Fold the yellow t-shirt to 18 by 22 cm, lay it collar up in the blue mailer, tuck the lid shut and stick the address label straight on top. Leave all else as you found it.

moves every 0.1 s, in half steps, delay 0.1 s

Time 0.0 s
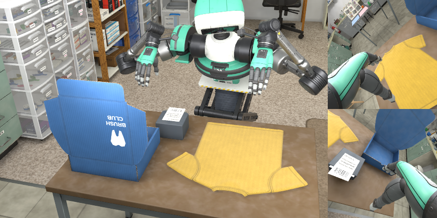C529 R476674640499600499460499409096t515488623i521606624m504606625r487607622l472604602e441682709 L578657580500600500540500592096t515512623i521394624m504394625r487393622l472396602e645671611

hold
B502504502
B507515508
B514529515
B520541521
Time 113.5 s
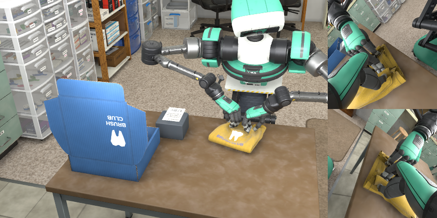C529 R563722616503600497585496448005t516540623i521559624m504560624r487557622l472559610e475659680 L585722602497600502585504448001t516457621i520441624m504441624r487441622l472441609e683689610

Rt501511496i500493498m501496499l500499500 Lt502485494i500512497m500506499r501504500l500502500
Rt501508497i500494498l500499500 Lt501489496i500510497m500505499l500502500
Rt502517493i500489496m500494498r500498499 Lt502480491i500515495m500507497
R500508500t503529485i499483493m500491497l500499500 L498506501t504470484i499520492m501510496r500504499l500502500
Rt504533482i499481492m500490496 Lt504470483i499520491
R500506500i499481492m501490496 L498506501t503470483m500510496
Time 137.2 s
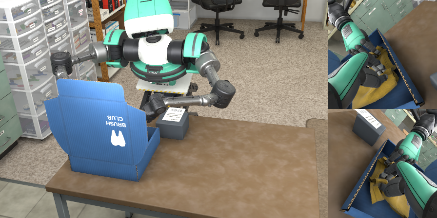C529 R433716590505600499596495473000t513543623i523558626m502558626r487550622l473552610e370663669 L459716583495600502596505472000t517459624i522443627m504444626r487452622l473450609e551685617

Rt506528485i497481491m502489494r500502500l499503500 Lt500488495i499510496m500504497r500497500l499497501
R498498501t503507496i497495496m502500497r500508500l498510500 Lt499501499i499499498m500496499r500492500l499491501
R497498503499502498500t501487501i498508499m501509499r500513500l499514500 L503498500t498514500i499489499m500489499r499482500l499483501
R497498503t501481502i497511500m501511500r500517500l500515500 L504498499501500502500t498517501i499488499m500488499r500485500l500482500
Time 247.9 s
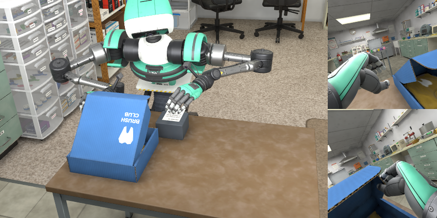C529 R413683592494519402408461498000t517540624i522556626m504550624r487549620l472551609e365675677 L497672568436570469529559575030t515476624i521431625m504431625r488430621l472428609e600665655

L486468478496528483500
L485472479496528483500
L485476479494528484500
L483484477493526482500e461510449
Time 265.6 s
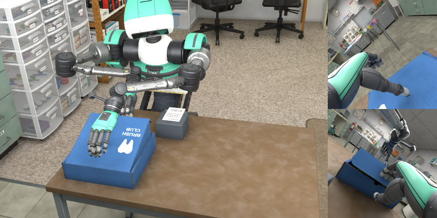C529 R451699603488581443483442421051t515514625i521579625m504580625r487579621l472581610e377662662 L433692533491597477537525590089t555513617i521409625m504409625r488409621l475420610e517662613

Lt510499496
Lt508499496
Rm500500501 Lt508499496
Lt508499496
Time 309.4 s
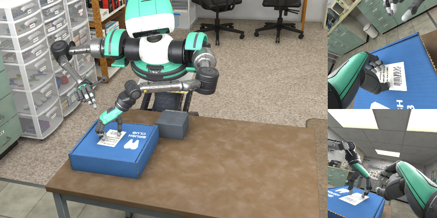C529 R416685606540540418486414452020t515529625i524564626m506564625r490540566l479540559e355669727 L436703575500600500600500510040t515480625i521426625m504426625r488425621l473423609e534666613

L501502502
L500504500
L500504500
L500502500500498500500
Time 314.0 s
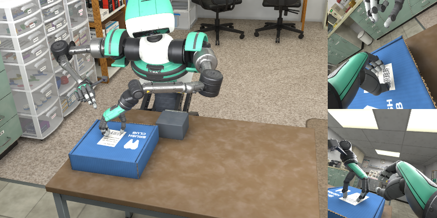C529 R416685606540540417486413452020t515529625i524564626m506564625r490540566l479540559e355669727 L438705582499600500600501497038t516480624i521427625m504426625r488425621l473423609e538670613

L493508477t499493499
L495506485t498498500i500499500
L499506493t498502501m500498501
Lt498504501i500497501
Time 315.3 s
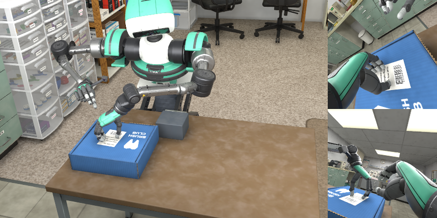C529 R416685607540539417486413452020t515529625i524564626m506564625r490540566l479540559e355669727 L435705573499600500600501497037t518479624i522427625m505426625r488425621l473423609e529669613

L492508472
L492510475
L492510475
L493510474
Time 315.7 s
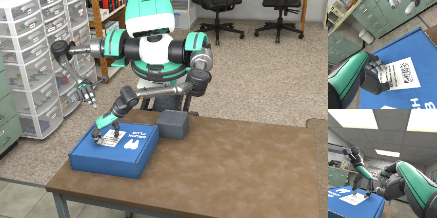C529 R416684607540539417486413452020t515529625i524564626m506564625r490540566l479540559e355669727 L433704568499600500600501497038t518480624i522427625m505426625r488425621l473423609e524668613

L493510474t497499500
hold
hold
L500510494t497498500
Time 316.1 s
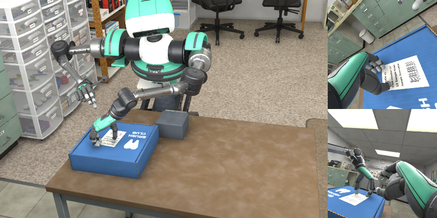C529 R416685607540539417486413452020t515529625i524564626m506564625r490540566l479540559e355669727 L432704565499600500600501497038t518480624i522427625m505426625r488425621l473423609e519667614

hold
Li499500500
hold
Rt500498500i500502500m500502500 L500508497t497499500l500499500
R497498500t500493500i500508500m500507500 L500500497t497506502i500492502m499493502r500493501l499493500
R494496500t500487500i500513500m500513500 L500488497t497520502i500479502m499480502r500483501l500485498
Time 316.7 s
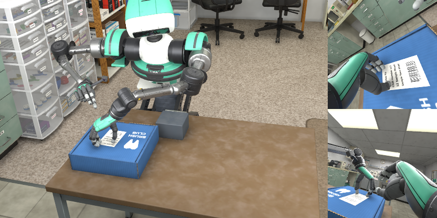C529 R416685607540539417486413452021t515529625i524565626m506565626r490540566l479540559e355669727 L432704564499600500600501497038t518480624i521427625m505426625r488425621l473423609e519667614

R491492502t500484500i500516500m500516500 L502476499t498528500i500471500m500473500r500472500l500477494
R490490504t500482500i500517500m500518500 L501466502t500524498i500478498m500478499
R487488506t500482500i500517500m500518500 L501462504
R484486506t500482500i500518500m500518500 L501460504r500496499
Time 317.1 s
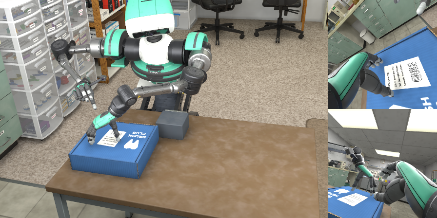C529 R414683607540540418486414452055t515512625i524582626m506582626r490540566l479540559e356668728 L432700564499600500600501497090t515505625i521399626m504400626r487399622l472401605e519665614

R480484507t500483498i500516499m500516499 L505456503l500499499
R478480508503500503500 L514452504501496502500i500499500r500499500
R475474511504502507500t500495499 L530446504500490506500
R469470513508504512500 L547440502499484508500l500500501e572484491
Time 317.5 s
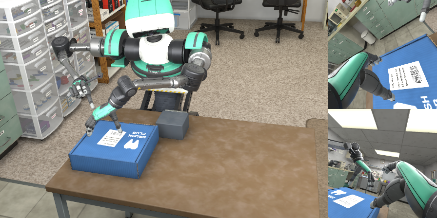C529 R410680608540540418487414451096t515491624i524603625m506603625r490540566l479540559e356665732 L433691565499600500600501498096t515510624i521397625m504396626r487395621l472398603e520662614

R465466514510508515500 L565438502499476511500
R462464514513510518500 L578438501500472513500
R463464516516510518500 L586444502500470513500l500499499
R465466517514510517500 L586450502499470511500
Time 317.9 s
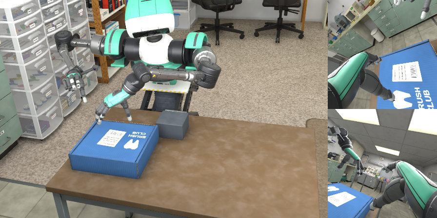C529 R402674611531550419493416446096t515490624i524604625m506604625r490540566l479540559e359659740 L446678565491600498599509513096t515510624i521397625m504396626r487395622l472398604e538659613

R466470519513510515500l500499500 L586458502498470510500
R465474517515512514500 L586460505499472508500l500499500e588492525
R469476516516512513500 L589466505498472507500e584490530
R472478516515514511500 L590468507498472507500
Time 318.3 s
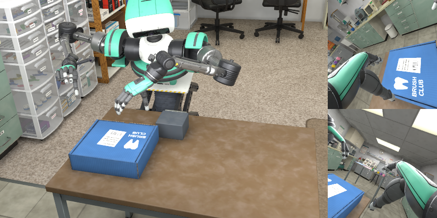C529 R394668614519561423497422438096t515490624i524604625m506604625r490540566l479539559e363648747 L464669566484599494592517534096t515510624i521397625m504396626r487395622l472397603e558659617

R473478515515514511500 L592472505498472507500
R473480515515516511500 L592476505498472504500
R476482515513516509500 L590480507498474504500
R478486514512516508500 L587482506498474504500
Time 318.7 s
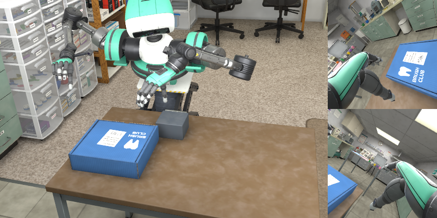C529 R387663618506570429497429430096t515490624i524604625m506604625r490540566l479539559e372630751 L483663567481597488582522552096t515510624i521397625m504396626r487395622l472397603e575659625

R479488513512514508500 L582486506498476504500
R482490510511512506500 L571490505497480503500
R490492506508508503500 L542494503498488501500
hold
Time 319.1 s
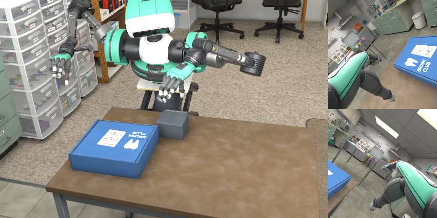C529 R382661621495576435493435425096t515490624i524604625m506604625r490540566l479539559e383617751 L500660568481596482571526565096t515510624i521397625m504396626r487395622l472397603e587660635

hold
hold
hold
hold
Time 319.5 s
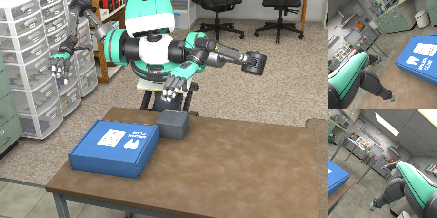C529 R381661621493577436492436424096t515490624i524604625m506604625r490540566l479539559e385615751 L502659568481596482570526566096t515510624i521397625m504396626r487395622l472397603e588660636

R500498503
R501498504
hold
hold
R500500500
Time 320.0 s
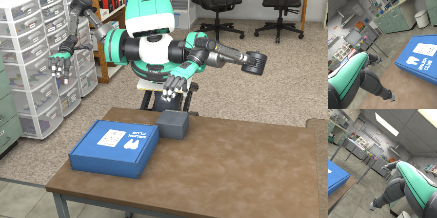C529 R382660622493577436492436424096t515490624i524604625m506604625r490540566l479539559e385615751 L502659568481596482570526566096t515510624i521397625m504396626r487395622l472397603e588659636

hold
hold
hold
hold
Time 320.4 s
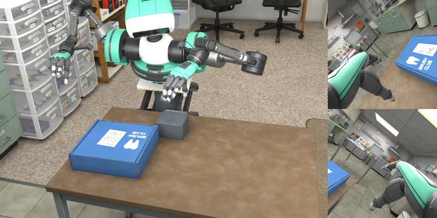C529 R382660622493577436492436424096t515490624i524604625m506604625r490540566l479539559e385615751 L502659568481596482570526566096t515510624i521397625m504396626r487395622l472397603e588660636

hold
hold
hold
hold
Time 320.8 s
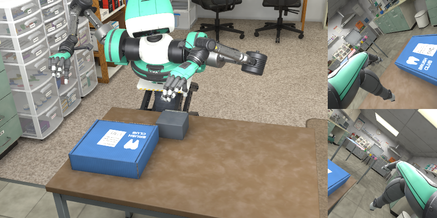C529 R382660622493577436492436424096t515490624i524604625m506604625r490540566l479539559e385615751 L502659568481596482570526566096t515510624i521397625m504396626r487395622l472397603e588659636

done
